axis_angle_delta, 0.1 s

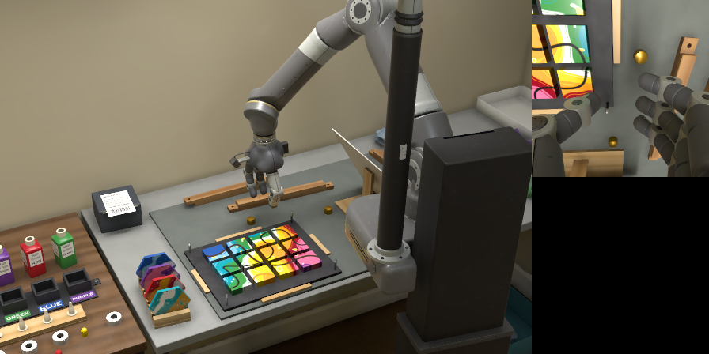R 518 258 123, 7 -6 -100, 99 14 6, 42, tips 0 -36 176, 30 29 178, 0 29 178, -30 29 178. Base. Camera -1338 772 1363, 82 -23 -52, -27 -96 -1

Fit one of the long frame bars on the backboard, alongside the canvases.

position: 3.1 -1.7 0.0; rotation: 0.73 0.62 -0.28 1.9; gripper: 3.5; thumb: 0.0 0.7 -0.1; index: 0.0 -0.3 -0.1; middle: 0.0 -0.3 -0.1; ring: 0.0 -0.3 -0.1
base: 0.0 0.0 0.0
